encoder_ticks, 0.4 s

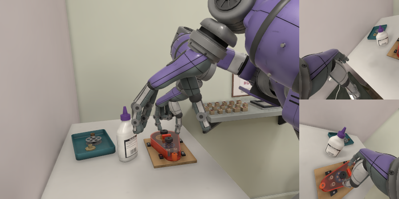R joints 149 16 -102 116 -94 102 -44, 448 -22 987, 0 0 -100, 76 -65 0, 32, tips 14 15 125, 17 79 126, 6 44 72, -10 40 64. L joints -43 105 112 117 91 -89 32, 458 286 1108, 0 0 -100, -98 20 0, 96, tips 15 12 123, 21 -106 124, 4 -106 125, -13 -107 122. Torso joints 348. Base. Camera 491 721 1261, 1 -97 -23, -100 0 -5
3744,2226,885,3372,984,3208,1546,32,14,15,125,17,79,126,6,44,72,-10,40,64,1558,3240,3326,3385,3084,1032,2414,96,15,12,123,21,-106,124,4,-106,125,-13,-107,122,348,0,0,2048

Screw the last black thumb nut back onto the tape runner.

3816,2373,930,3412,1027,3253,1434,33,14,13,125,16,79,126,6,44,73,-10,41,65,1558,3240,3326,3385,3084,1032,2413,96,15,12,123,21,-106,124,4,-106,125,-13,-107,122,348,0,0,2048
